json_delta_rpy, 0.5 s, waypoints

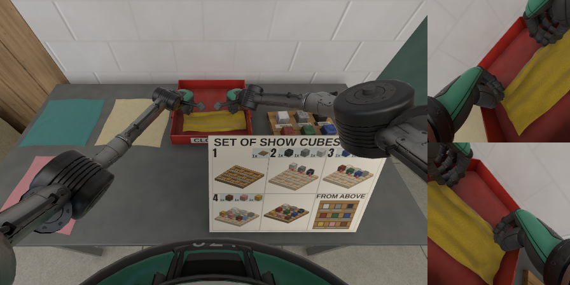R 654 -77 31, 14 -2 -99, 96 26 13, 0, tips 15 42 122, 21 55 124, 4 54 124, -13 52 122, -28 54 109. L 649 101 33, 14 0 -99, -96 25 -13, 0, tips 15 -40 123, 21 -54 125, 4 -53 124, -13 -50 122, -28 -52 109. Base. Head 0 54. Camera 79 0 620, 58 0 -82, 0 -100 0

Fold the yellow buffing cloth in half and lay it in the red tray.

{"right": {"position": {"x": 0.1, "y": 0.0, "z": -0.6}, "rotation": {"roll": 0.0, "pitch": -0.2, "yaw": -0.1}, "thumb": {"thumb_x": 0.2, "thumb_y": 1.0, "thumb_z": -0.3}, "index": {"index_x": -0.1, "index_y": -0.8, "index_z": -0.3}, "middle": {"middle_x": 0.0, "middle_y": 0.3, "middle_z": -0.3}, "ring": {"ring_x": 0.0, "ring_y": -0.1, "ring_z": 0.0}, "little": {"little_x": 0.1, "little_y": 0.0, "little_z": 0.0}}, "left": {"position": {"x": -1.1, "y": -0.1, "z": -1.2}, "rotation": {"roll": 0.0, "pitch": 0.5, "yaw": 0.0}, "thumb": {"thumb_x": 0.4, "thumb_y": -4.6, "thumb_z": -1.6}, "index": {"index_x": -0.3, "index_y": 3.7, "index_z": -1.2}, "middle": {"middle_x": 0.0, "middle_y": 0.3, "middle_z": -0.1}, "ring": {"ring_x": 0.0, "ring_y": -0.8, "ring_z": 0.0}, "little": {"little_x": 0.1, "little_y": 0.0, "little_z": 0.0}}, "base": {"forward": 0.0, "left": -0.2, "turn_left": 0.0}, "head": {"pan": -0.2, "tilt": -0.1}}
